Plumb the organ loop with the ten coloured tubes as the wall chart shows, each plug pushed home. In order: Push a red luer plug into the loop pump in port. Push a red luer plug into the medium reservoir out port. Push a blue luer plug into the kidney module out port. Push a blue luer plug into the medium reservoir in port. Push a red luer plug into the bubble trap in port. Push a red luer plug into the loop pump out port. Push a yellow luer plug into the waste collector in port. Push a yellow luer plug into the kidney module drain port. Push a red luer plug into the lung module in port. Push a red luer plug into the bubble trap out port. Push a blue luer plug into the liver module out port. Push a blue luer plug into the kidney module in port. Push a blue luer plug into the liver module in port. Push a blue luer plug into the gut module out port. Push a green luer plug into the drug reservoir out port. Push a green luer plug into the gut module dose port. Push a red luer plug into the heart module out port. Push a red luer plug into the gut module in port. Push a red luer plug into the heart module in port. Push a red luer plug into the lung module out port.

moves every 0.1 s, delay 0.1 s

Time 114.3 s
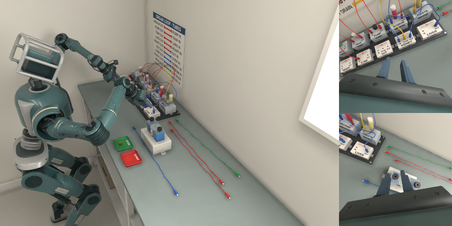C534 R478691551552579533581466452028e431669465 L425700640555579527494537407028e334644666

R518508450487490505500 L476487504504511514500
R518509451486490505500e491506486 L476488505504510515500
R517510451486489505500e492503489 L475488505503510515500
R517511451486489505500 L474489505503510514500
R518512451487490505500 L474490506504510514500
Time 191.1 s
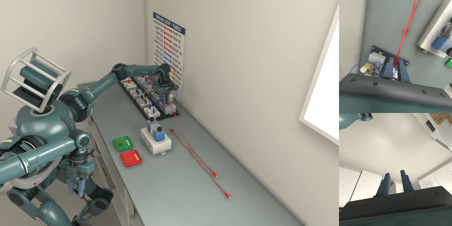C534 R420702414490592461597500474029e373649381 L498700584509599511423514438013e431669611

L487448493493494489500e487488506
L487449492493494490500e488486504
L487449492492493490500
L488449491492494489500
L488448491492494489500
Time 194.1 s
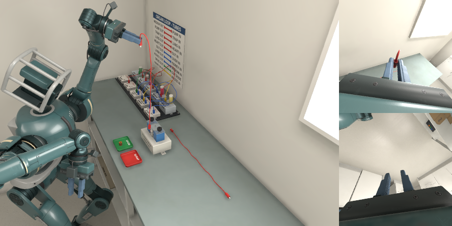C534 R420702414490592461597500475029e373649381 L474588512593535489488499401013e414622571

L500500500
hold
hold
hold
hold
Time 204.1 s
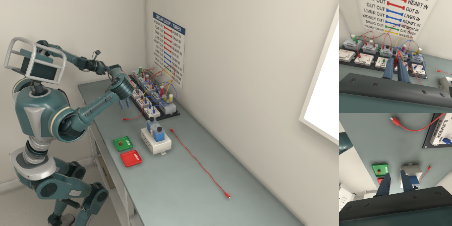C534 R442707574524592470578500562029e451645518 L419681644581539543547500412013e307650649

R493507535501507501500 L485527547500493500500e483521510
R494507535501507500500 L485526547500493500500e484520508
R494507535501506500500 L485526547500492501500e486519507
R493507535501506500500 L485526547499491501500e489517506
R494506535501507500500 L485526547499491500500e490518506
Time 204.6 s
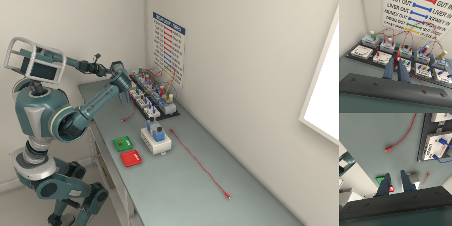C534 R438710594519593468586500552029e445648537 L410696670574541554559500419013e298662655

R494506535501507500500 L484526547500491500500e492517505
R494507535501506501500 L484527548500490501500e495516504
R494507534501506501500 L485524546500490500500e498515504
R495505527501505500500 L488519536500491500500e500511503
R496504518501503500500 L491513525500494500500e501507502
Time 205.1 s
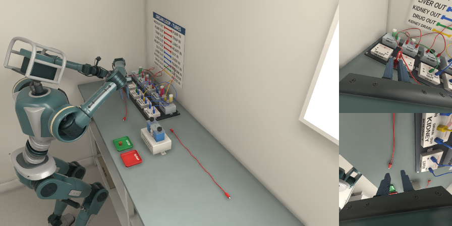C534 R435714613514593467591501541029e437655555 L402710696563541566572500431013e294671658

R498502509501502500500 L496507512500497500500
hold
hold
L500499499
hold
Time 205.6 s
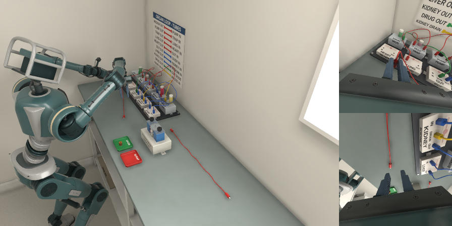C534 R434714616513594467592501538029e434657560 L400713700560541568575500434013e294673658

hold
hold
L501500500
hold
hold
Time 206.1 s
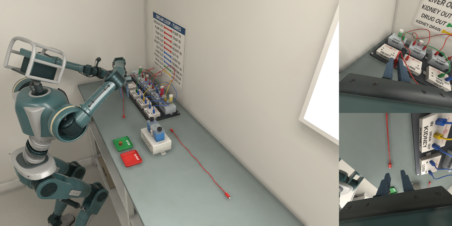C534 R434714616513594467592501538029e434657560 L400713700560541568575500434013e294673658

hold
hold
hold
hold
hold
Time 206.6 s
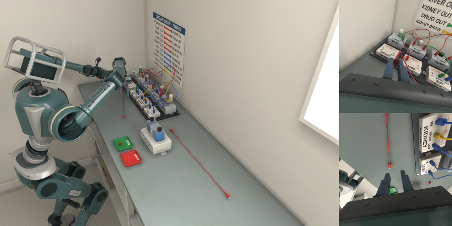C534 R434714616513594467592501538029e434657560 L400713700560541568575500434013e294673658

hold
hold
hold
hold
hold
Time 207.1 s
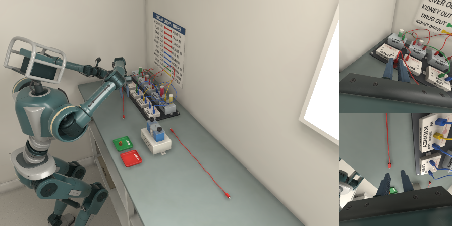C534 R434714616513594467592501538029e434657560 L400713700560541568575500434013e294673658

hold
hold
hold
hold
hold
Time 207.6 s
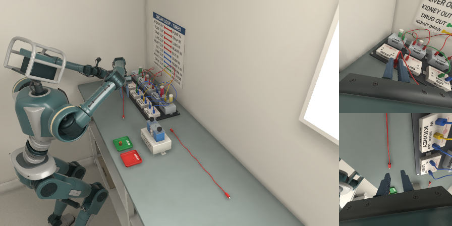C534 R434714616513594467592501538029e434657560 L400713700560541568575500434013e294673658

hold
hold
hold
hold
hold
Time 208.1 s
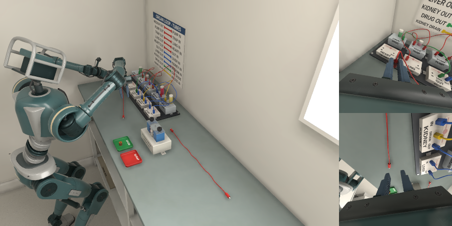C534 R434714616513594467592501538029e434657560 L400713700560541568575500434013e294673658

R499504493500503500500
R498510485500507500500
R497515479500510500500
R496519477500512500500
R496522479500513500500
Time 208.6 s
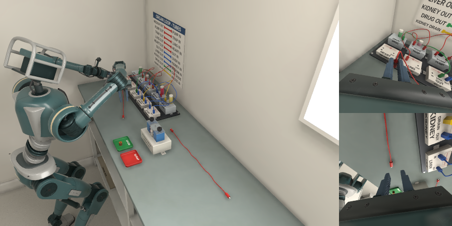C534 R433719609509594466596500527029e438656556 L400713700560541568575500434013e294673658

R496524482500512500500
R498522489500508500500
R499517496500504500500
R499509500
hold
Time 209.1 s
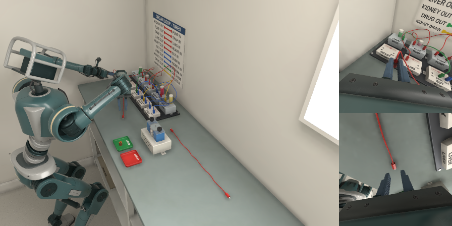C534 R432730603504594465599500512029e444659551 L400713700560541568575500434013e294673658

hold
hold
hold
hold
hold
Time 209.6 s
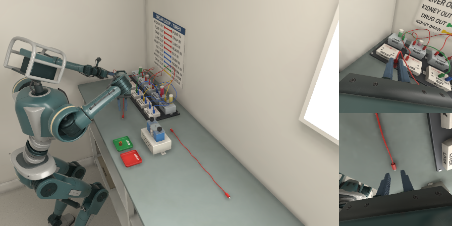C534 R432731603504594465599500512029e444659551 L400713700560541568575500434013e294673658

hold
hold
hold
R499511499
R498521499500499501500
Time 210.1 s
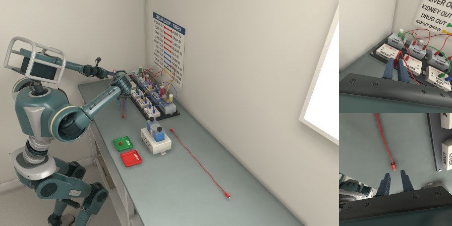C534 R432731603504594465599500512029e444659551 L400713700560541568575500434013e294673658

R498523499
R499518500500500500500
R500515500
R500512500
R500507500
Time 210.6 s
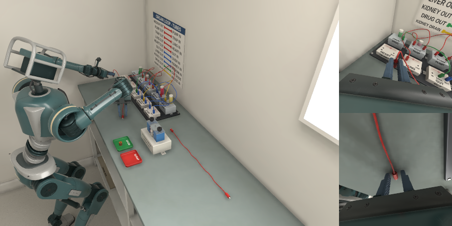C534 R431742603504594465599501513029e445664553 L400713700560541568575500434013e294673658

hold
R500503500500500500471
hold
hold
hold
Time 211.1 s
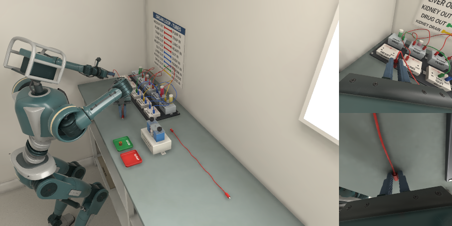C534 R431742603504594465599500513014e445665554 L400713700560541568575500434013e294673658

hold
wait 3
R501491500502501500500e499491496 L502497503500501500500
R501478502505503498500 L504494505500502500500
R501464504509505496500 L506491506500504500500
R501458507512507494500 L508489508501504499500
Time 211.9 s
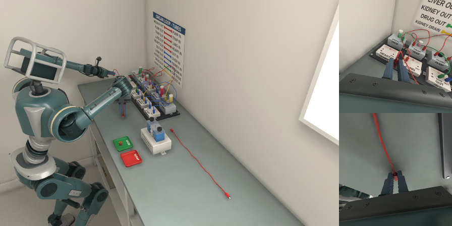C534 R431738603505595468599499511013e444661551 L401712701561541567574500433013e295672658

R502456510514508494500 L508489510501504499500
R503457513514508494500 L508490510500505499500
R503458516514508494500 L508491509500505499500
R503459519514509493500e489478489 L508492510501505499500
R503459522514509493500e486479493 L509492511501505499500
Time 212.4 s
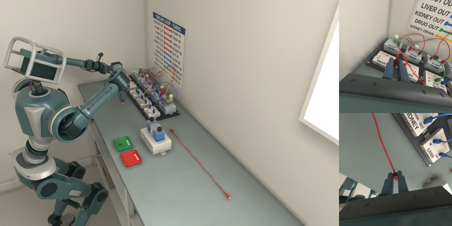C534 R432714609513599492599487494013e443648542 L405706706568540562568499426013e296671658

R504461525514508494500e486483497 L509492511501504499500
R505464529515508494500 L509494511500504500500
R505466531515508493500 L509495511500505500500
R505469535514508493500 L510496511501505499500e510499500
R505473539514508493500 L509499512501504499500e510502501
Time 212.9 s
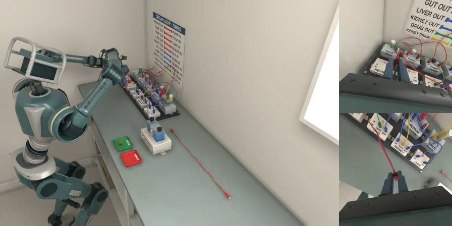C534 R434693623525595516594480474013e435639541 L411702712573539556561499420013e301668657

R506479542515508493500 L510503512500504499500e511504501
R507484544515508493500 L509505511500505499500e511505501
R507492545515508493500 L508508510501505499500e510508502
R506500546515508493500 L507510509501504500500e509511503
R506509544515508493500 L506512507500504500500e506515503
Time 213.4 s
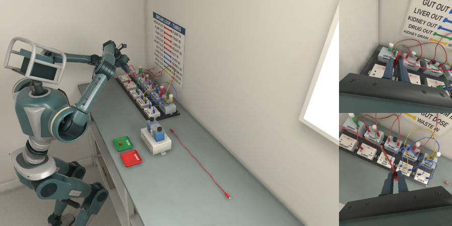C534 R437682646541584535586478453013e424640553 L416704718579537549553499415013e307670658

R506517541514508493500 L505513505501505499500e503521504
R505525537514508493500e491526524 L504515504501505499500
R505531532515508493500e500530521 L503515503501505499500
R505536525515508494500e505533518 L502515502501505499500
R503538520515507494500e505534516 L501516501501505500500
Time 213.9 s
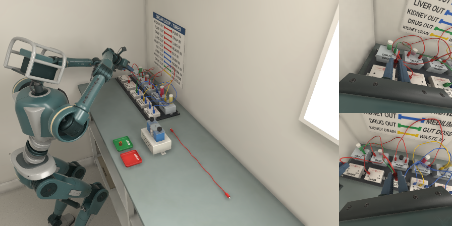C534 R440692668557567548574484435013e418652567 L418712721583536542545499411013e309682660

R502540515515507493500e505536515 L501516500501505500500
R502540511515508493500e504540514 L501515500501504499500
R502540507515509493500e502543512 L501516500500504499500
R503539504514508494500 L501516499500504500500
R502532502510505495500 L500512500
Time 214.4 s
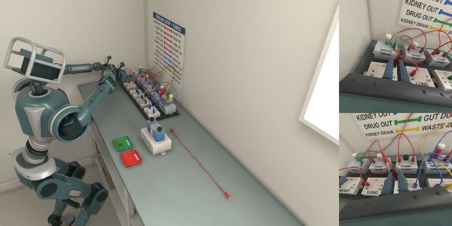C534 R442714675572545553561496421013e420673575 L419720721587535535537499407013e309695661

R501522501505503497500 L500508500
R500512500
hold
L500500499
hold
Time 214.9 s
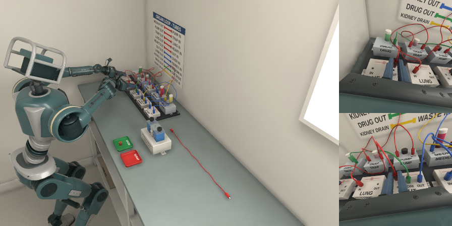C534 R443725676577536553557501418013e417682578 L419724721588535533535500407013e309699660

hold
hold
R501503500501500500500 L501504500
R502507499 L501508499
R501508500 L501509499
R500505500 L501506500
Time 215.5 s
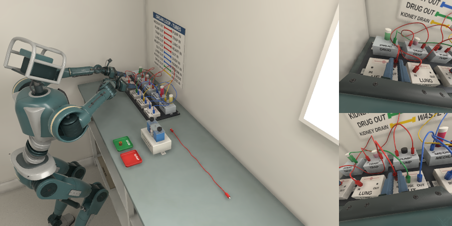C534 R443726676577536553557501418013e418683578 L419726721588535533536500407013e310700660

R499503500 L500503500
R500503500 L500502500
R500502500 L500502500
R500503500 L500504500
R500508500498500502500 L500510500499500502500
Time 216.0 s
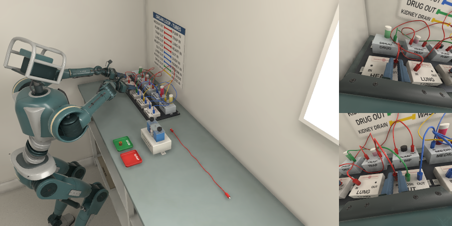C534 R443728676577536553557501418013e418684578 L419728721588535533535500406013e310701660

R499513500497500504500 L500517500498501505500
R498518500496500505500 L500524499498501506500
R498524500495500505500 L499531499497501507500
R497528500495499506500 L499535499496501508500
R497530500494499506500 L499540499495501510500
